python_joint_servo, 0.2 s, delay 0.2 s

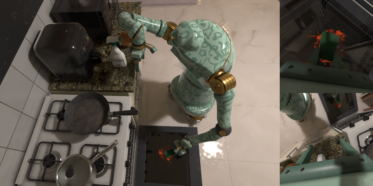R joints 148 28 -74 102 -111 135 80, 509 -92 956, 7 7 -99, 74 67 10, 87. L joints 37 40 -55 66 5 -19 63, 531 346 251, 55 -6 -84, -12 -99 -1, 41. Torso joints 26. Camera 758 436 1715, -17 -43 -89, -85 52 -8
right.servo_j([2.588, 0.496, -1.297, 1.782, -1.938, 2.364, 1.388])
right.gripper.move(0.087)
left.servo_j([0.645, 0.696, -0.968, 1.146, 0.088, -0.334, 1.096])
left.gripper.move(0.041)
torso.move(0.026)

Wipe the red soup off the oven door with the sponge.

left.servo_j([0.827, 0.692, -1.155, 0.957, 0.234, -0.201, 1.022])
left.gripper.move(0.038)
